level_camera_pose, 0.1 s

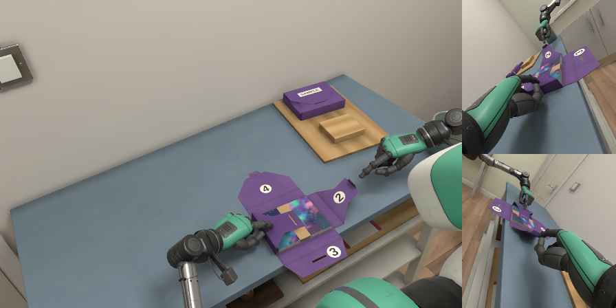R 338 771 763, -38 92 -4, -92 -39 -9, 0, tips 33 78 95, 29 110 121, 5 40 64, -10 38 58, -22 37 54. L -15 815 598, 29 91 29, -65 41 -64, 0, tips 33 -78 94, 29 -110 121, 5 -40 64, -10 -38 59, -22 -37 55. Base. Camera 822, -5 66 75, 100 8 0
R585693441462592496408461491000t500500500i500500500m500500500r500500500l500500500 L496704399529591529435541436000t500500500i500500500m500500500r500500500l500500500 B500500500

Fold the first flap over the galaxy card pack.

R584694441462592496408461492000m500499500l500500501 L496705399527592527434539435000t500499500i498512504m500501500r500500501
